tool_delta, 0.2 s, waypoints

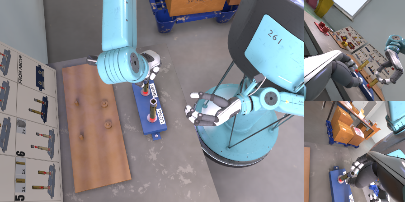R -1 620 385, 1 100 -1, 60 0 80, 23, tips 15 28 124, 24 66 125, 6 66 126. L 134 659 331, -93 0 38, 38 0 93, 31, tips 15 -24 125, 21 -70 125, 4 -70 125. Base. Camera 720, 2 89 45, 100 -3 0

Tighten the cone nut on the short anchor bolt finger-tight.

R501500499500501468499t500501500i500500500m500500500 L500500500500500500499t500500500i500500500m500501500 B500500500
